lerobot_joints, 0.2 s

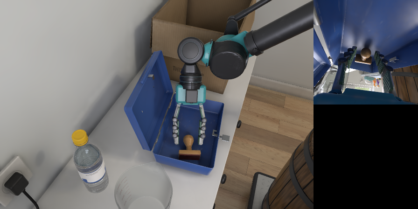R joints -98 35 132 33 98 78, -7 548 827, -52 -21 -83, 38 -93 0, 58. Camera -450 448 1436, 63 29 -72, 41 -91 -1
{"j1.pos": -97.6, "j2.pos": 34.8, "j3.pos": 132.3, "j4.pos": 33.0, "j5.pos": 98.1, "j6.pos": 78.0, "grip.pos": 50}

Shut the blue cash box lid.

{"j1.pos": -97.7, "j2.pos": 33.7, "j3.pos": 130.6, "j4.pos": 32.7, "j5.pos": 97.9, "j6.pos": 78.0, "grip.pos": 50}
